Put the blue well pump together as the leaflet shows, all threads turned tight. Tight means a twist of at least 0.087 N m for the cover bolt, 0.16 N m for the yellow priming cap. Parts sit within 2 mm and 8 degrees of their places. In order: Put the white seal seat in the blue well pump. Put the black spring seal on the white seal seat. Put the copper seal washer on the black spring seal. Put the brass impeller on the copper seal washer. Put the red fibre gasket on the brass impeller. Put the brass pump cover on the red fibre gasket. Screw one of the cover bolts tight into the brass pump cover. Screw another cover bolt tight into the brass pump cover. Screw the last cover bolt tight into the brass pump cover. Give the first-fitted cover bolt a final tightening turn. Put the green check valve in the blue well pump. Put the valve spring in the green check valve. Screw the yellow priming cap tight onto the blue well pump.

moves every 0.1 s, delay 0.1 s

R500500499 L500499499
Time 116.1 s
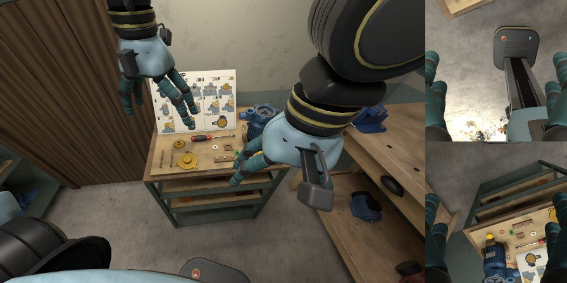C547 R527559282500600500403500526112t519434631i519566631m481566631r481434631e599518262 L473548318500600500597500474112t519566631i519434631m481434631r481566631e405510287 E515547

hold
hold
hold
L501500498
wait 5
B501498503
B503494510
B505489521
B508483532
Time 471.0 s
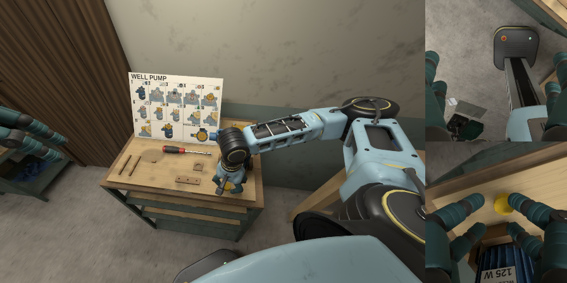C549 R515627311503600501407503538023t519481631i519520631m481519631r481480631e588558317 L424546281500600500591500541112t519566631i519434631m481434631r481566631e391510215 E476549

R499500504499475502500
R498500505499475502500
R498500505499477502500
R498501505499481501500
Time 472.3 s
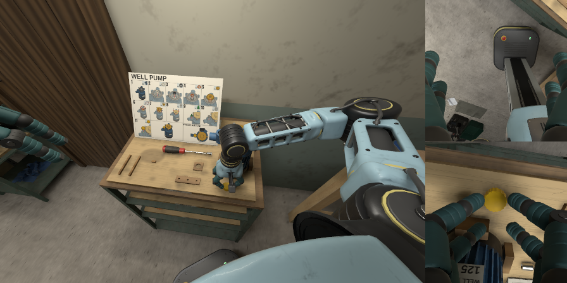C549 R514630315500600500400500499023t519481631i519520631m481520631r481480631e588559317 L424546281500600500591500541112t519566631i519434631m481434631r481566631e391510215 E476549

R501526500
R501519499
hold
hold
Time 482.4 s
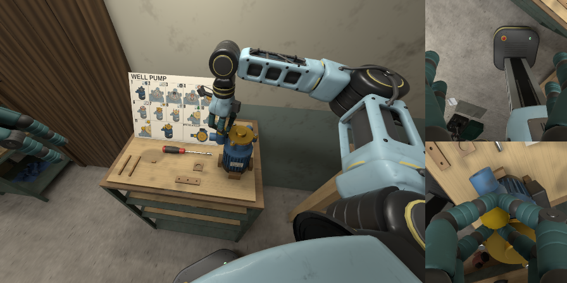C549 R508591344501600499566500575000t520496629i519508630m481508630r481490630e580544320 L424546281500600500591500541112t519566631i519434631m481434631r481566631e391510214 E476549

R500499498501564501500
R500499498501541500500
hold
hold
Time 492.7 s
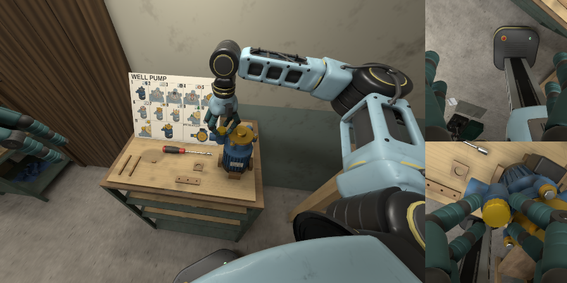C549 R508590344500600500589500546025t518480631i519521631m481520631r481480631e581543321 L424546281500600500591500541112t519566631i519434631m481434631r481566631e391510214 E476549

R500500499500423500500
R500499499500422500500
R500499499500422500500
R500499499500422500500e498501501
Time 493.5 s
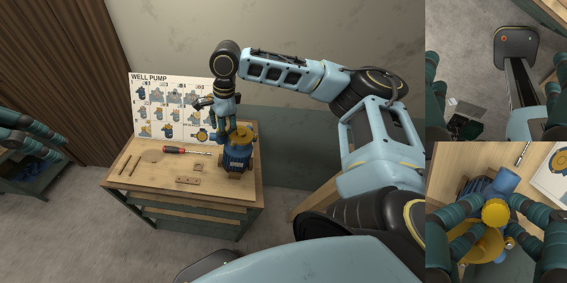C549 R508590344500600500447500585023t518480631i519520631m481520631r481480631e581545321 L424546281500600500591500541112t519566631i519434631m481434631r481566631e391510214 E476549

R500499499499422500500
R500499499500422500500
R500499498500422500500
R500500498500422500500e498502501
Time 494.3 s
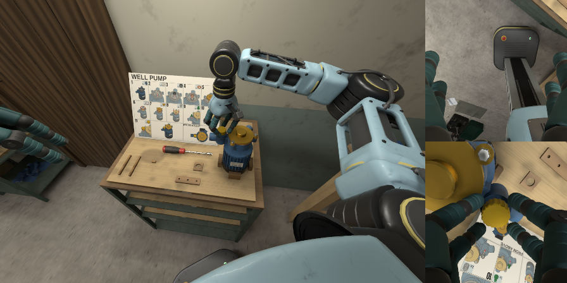C549 R508590344500600500422500437023t518480631i519520631m481520631r481480631e580547321 L424546281500600500591500541112t519566631i519434631m481434631r481566631e391510214 E476549

R501500499500421500500
R500499499500421500500
R500500499500422500500
R500500499500422500500e498502501
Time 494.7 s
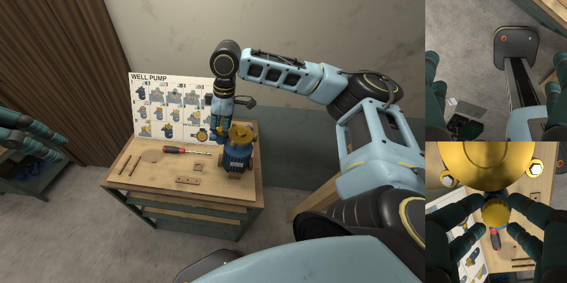C549 R508590344500600500495500400023t518480631i519520631m481520631r481480631e580547321 L424546281500600500591500541112t519566631i519434631m481434631r481566631e391510214 E476549

R500500499500422500500
R501499499500426500500
R501499499500445500500
hold
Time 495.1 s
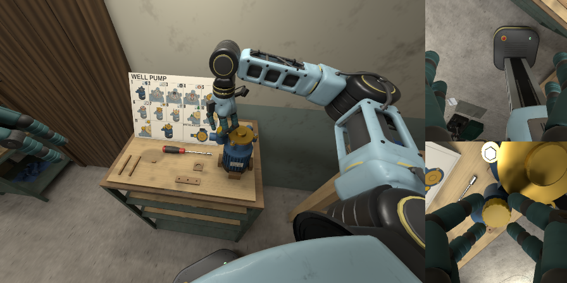C549 R508590344500600500570500428023t518480631i519520631m481520631r481480631e580548321 L424546281500600500591500541112t519566631i519434631m481434631r481566631e391510214 E476549

R500500499500486500500
hold
hold
hold
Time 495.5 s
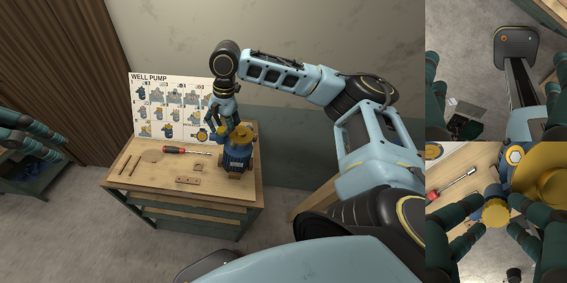C549 R508590344500600500582499443023t518480631i519520631m481520631r481480631e580548321 L424546281500600500591500541112t519566631i519434631m481434631r481566631e391510214 E476549

Rt500505500i500495500m500496500r500505500
R501499499
Rt500505500i500495500m500496500r500505500
Rt500505500i500495500m500496500r500505500
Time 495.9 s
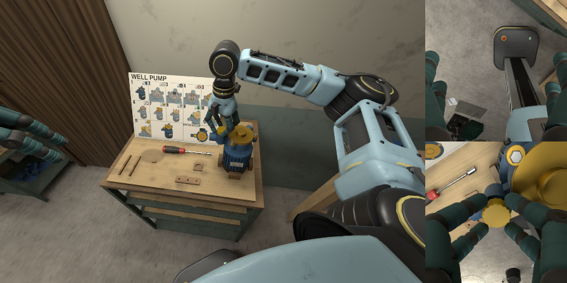C549 R508590344500600500582499443014t518485631i519515631m481516631r481485631e580548321 L424546281500600500591500541112t519566631i519434631m481434631r481566631e391510214 E476549

Rt500505500i500495500m500496500r500505500
Rt500505500i500495500m500496500r500501500
Rt500499500i500500499m500496500
Rt500504498i500493497m500494498r500508497
Rt500509495i500486493m500487494r500516493
Rt500512495i500483493m500485493r500519492
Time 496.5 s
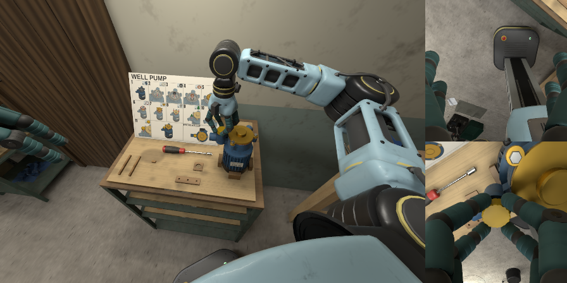C549 R508590344500600500582499443007t518489631i519511631m481513631r481487631e580548321 L424546281500600500591500541112t519566631i519434631m481434631r481566631e391510214 E476549

Rt500508497i500489496m500488495r500514494
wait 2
Ri500489495
R501498498500504501500
R501498498501523500500e499496500
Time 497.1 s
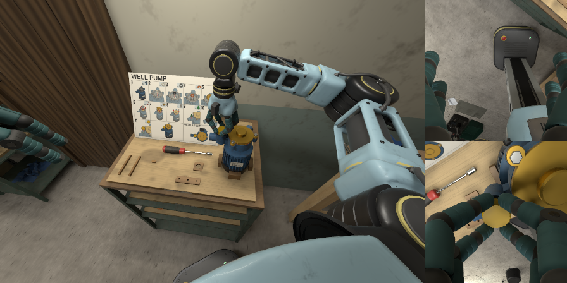C549 R508590344501600500582499443003t519491630i519510630m481512630r481489630e580548321 L424546281500600500591500541112t519566631i519434631m481434631r481566631e391510214 E476549

R501499498501546500500
R500499498501564500500
R500498498500574500500t500508497i500488495m500487494r500514494
R500498499500577501500t500509496i500486494m500486493r500515493e499496500
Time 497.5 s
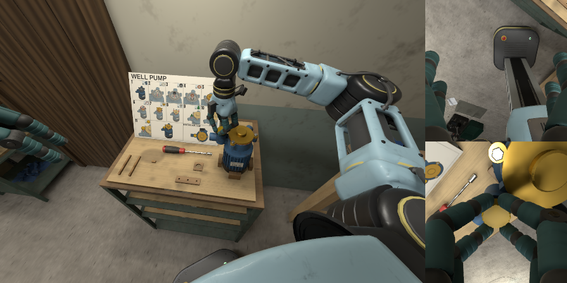C549 R508590344500600500547500412003t519490630i519510630m481511630r481489630e580547321 L424546281500600500591500541112t519566631i519434631m481434631r481566631e391510214 E476549

R500498499500578500500t499511495i500485493m500484492r500517492
R500498499500579500500i500484492m500483492r500518491
R500498499500579500500
R500498499500579500500e500498500
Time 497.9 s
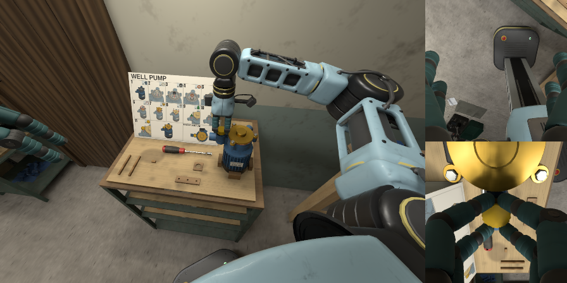C549 R508590344500600500476500403002t519491630i519509630m481511630r481490630e580546321 L424546281500600500591500541112t519566631i519434631m481434631r481566631e391509214 E476549

R500498499501579500500
R500498499501579500500
R500498499501579500500e499496500
R500498499500578500500
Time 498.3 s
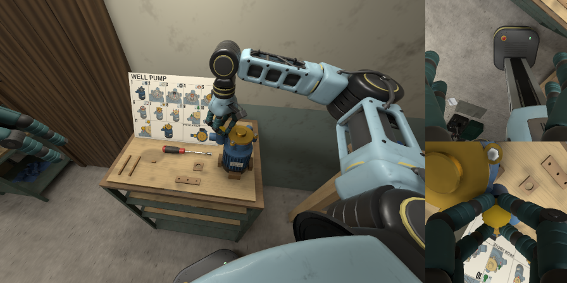C549 R508591344500600500407500463002t519491630i519509630m481511630r481490630e580546321 L424546281500600500591500541112t519566631i519434631m481434631r481566631e391510214 E476549

R500498499500578500500
R500498499500579500500
R500498499500579500500e499496500
R501498499501579500500
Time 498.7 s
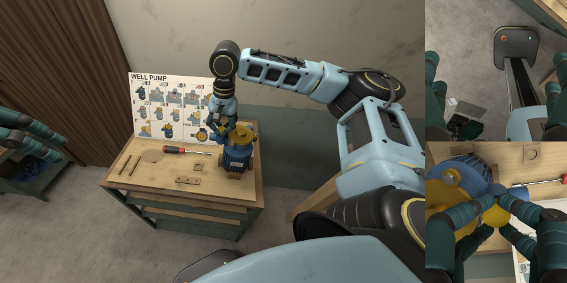C549 R508590344500600500411501545002t519491630i519509630m481511630r481490630e580545321 L424546281500600500591500541112t519566631i519434631m481434631r481566631e391510214 E476549

R501498499501579500500
R501498499501579500500
R501498499501579500500e499497500
R501498499501578500500
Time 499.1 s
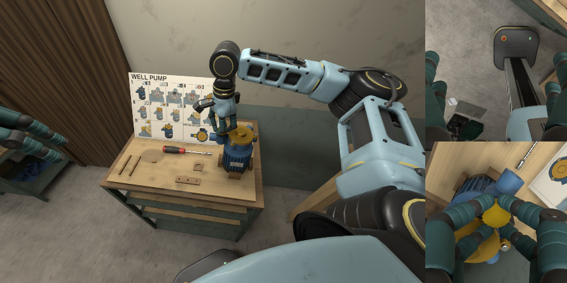C549 R508591344500600500475500597002t519491630i519509630m481511630r481490630e581545321 L424546281500600500591500541112t519566631i519434631m481434631r481566631e391510214 E476549

R501498499500578500500
R501498499500579500500e499496500
R501498499500579500500
R501498499501579500500
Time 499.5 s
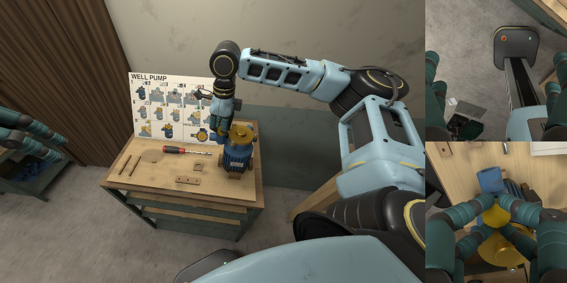C549 R508591344500600499555500583002t519491630i519509630m481511630r481490630e581544320 L424546281500600500591500541112t519566631i519434631m481434631r481566631e391510214 E476549

R501498499501575500500e498495500
R501498499501555500500
R501498499500533500500
R501498499500514500500
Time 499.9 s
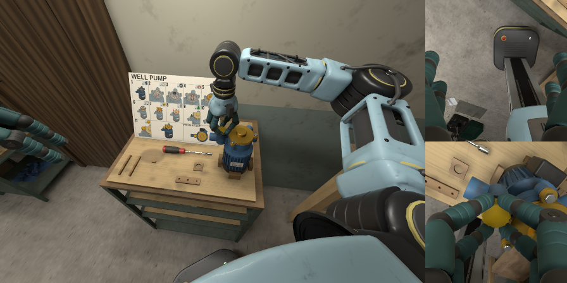C549 R508591344500600500597500525002t519491630i519509630m481511630r481490630e581543320 L424546281500600500591500541112t519566631i519434631m481434631r481566631e391510214 E476549

hold
Rt499509496i501487494m501486493r501515493
Rt499507497i501490496m501489495r501512495
Rt499505498i501493497m501491496r501509496
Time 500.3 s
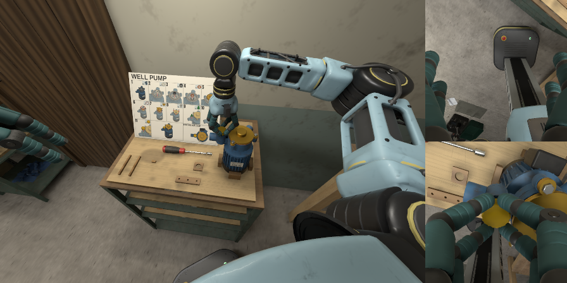C549 R508591344500600500598500518003t519491630i519509630m481511630r481489631e581543320 L424546281500600500591500541112t519566631i519434631m481434631r481566631e391510214 E476549

R501498498500499500500t500502499i500497499m500497499r500503499
R501498498500498500500t500499500i500501500m500501500r500499500
Rt500497500i500503500m500503500r500497500
Rt500496500i500505500m500505500r500496500
Rt500492500i500508500m500508500r500493500
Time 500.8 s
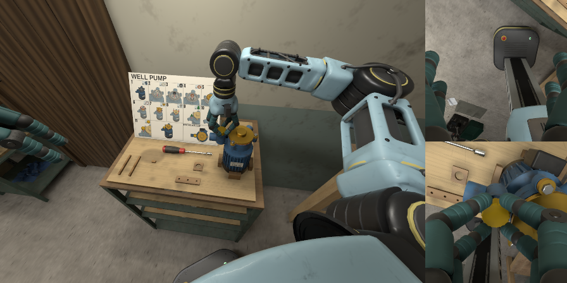C549 R508590344500600500598500519009t519487630i519512630m481514630r481486631e581543320 L424546281500600500591500541112t519566631i519434631m481434631r481566631e391510214 E476549

R500498499500496500500t499491500i500509500r500492499
R500499499500476500500t499494501i500507501m500503501r500495500
R500499499500453500500t500498500i500503500r500499500
R500500499500435500500t500501500i500500501
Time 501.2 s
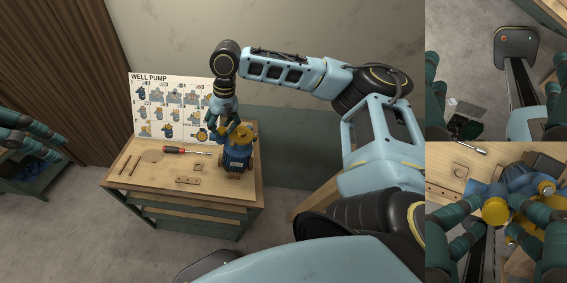C549 R508590344500600500592500538025t518479631i519520631m481520631r481480631e581543321 L424546281500600500591500541112t519566631i519434631m481434631r481566631e391510215 E476549

R500500499500426500500t500501500i500499500e498501501
R500500499500423500500
R500499499500422500500
R501499499500421500500
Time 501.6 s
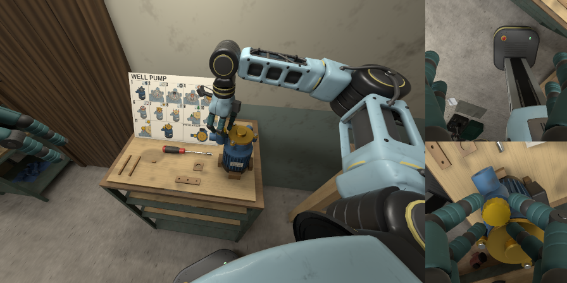C549 R508590344500600500537500593023t518480631i519520631m481519631r481480631e581544321 L424546281500600500591500541112t519566631i519434631m481434631r481566631e391510214 E476549

R501499499500421500500e498502501
R501499499500421500500
R500500499499421500500
R500500499499421500500
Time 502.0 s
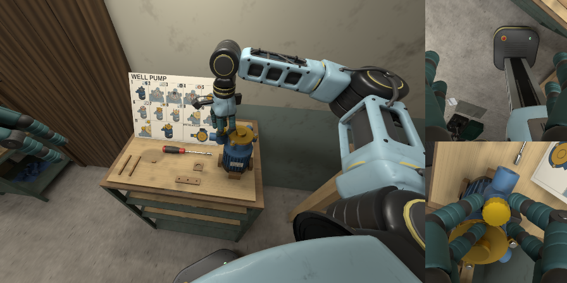C549 R508590344500600500454500589023t518480631i519520631m481519631r481480631e581545321 L424546281500600500591500541112t519566631i519434631m481434631r481566631e391510214 E476549

R500500499500421500500e498502501
R500499499500421500500
R501499499500421500500
R501499499500421500500e500500500
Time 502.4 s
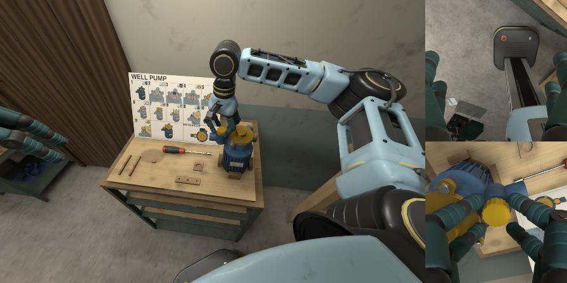C549 R508590344500600500403500524023t518480631i519520631m481519631r481480631e581546321 L424546281500600500591500541112t519566631i519434631m481434631r481566631e391510214 E476549

R500500499500421500500
R500499499500421500500
R500500499500421500500
R500499499500421500500e498501501
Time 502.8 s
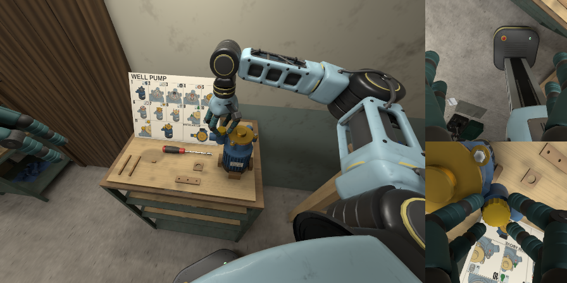C549 R508590344500600500418500443023t518480631i519520631m481519631r481480631e581546321 L424546281500600500591500541112t519566631i519434631m481434631r481566631e391510215 E476549

R501499499500425500500
R501500499500445500500
R501500499500468500500
hold
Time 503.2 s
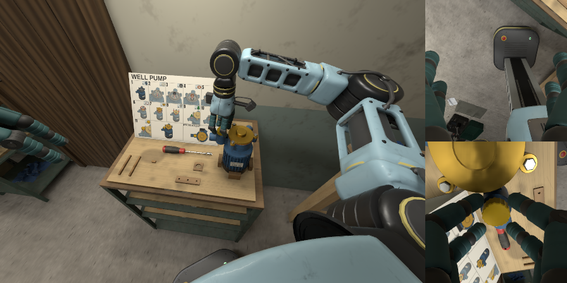C549 R508590344500600500470500405023t518480631i519520631m481519631r481480631e581547321 L424546281500600500591500541112t519566631i519434631m481434631r481566631e391510214 E476549

hold
hold
hold
R500500499t500505500i500495500m500494500r500504500
R500502499
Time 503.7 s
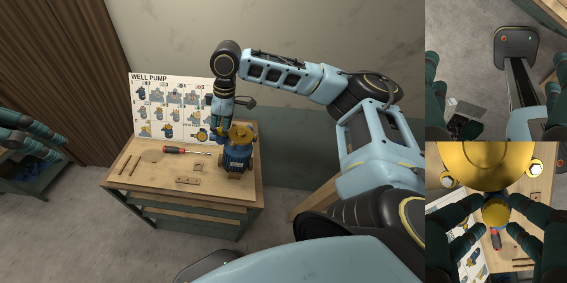C549 R508590344500600500474500404023t518481631i519519631m481519631r481481631e581547321 L424546281500600500591500541112t519566631i519434631m481434631r481566631e391510214 E476549

Rt500505500i500495500m500494500r500504500
Rt500505500i500495500m500494500r500504500
Rt500505500i500495500m500494500r500504500
Rt500503500i500495500m500499499r500504500
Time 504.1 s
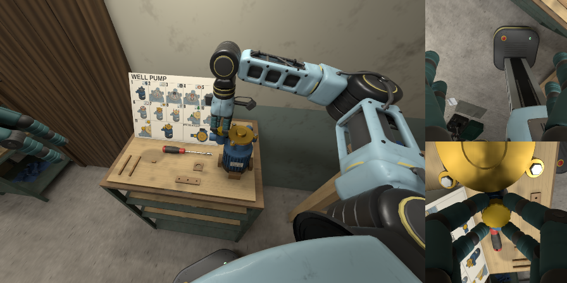C549 R508591344500600500474500404011t518487631i519514631m481513632r481485631e581547321 L424546281500600500591500541112t519566631i519434631m481434631r481566631e391510214 E476549

Rt500499500i500495500m500500499r500505500
Ri500494500r500505500
Ri500493500r500506500
R500500499501503500500i500492499r500506500
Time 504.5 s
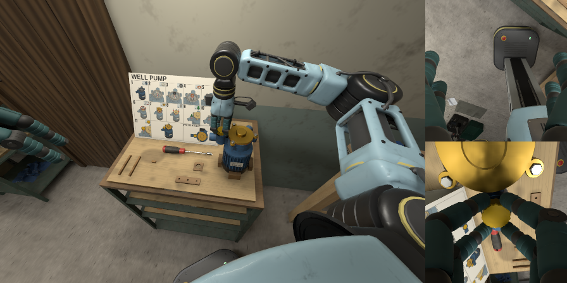C549 R508591344500600500473500404008t519486631i519511633m481513631r481488632e581547321 L424546281500600500591500541112t519566631i519434631m481434631r481566631e391510215 E476549

R500500499501519500500r500507499
R500500499500538500500t500505498i500490495m500493497r500509496
R501500499500554500500t500513494i500478488m500482491r500520489e499497500
R501500499500562500500t500519490i500469480m500472484r500530481
